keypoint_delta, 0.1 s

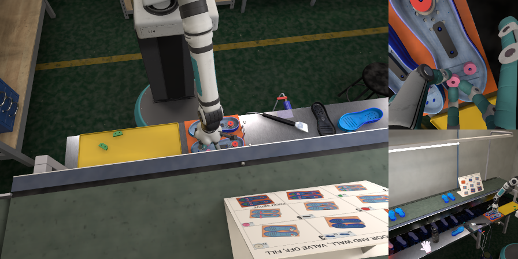R 51 987 415, 0 100 0, -96 0 -30, 18, tips 0 -17 146, 98 -32 140, 10 14 146, -10 14 146, -98 -32 141. Base. Camera 1035, 0 90 43, 100 0 0

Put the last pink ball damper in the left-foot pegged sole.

R500506499487501496515501505t500503498i499500501m499498499r502498499l499500499 B500500500
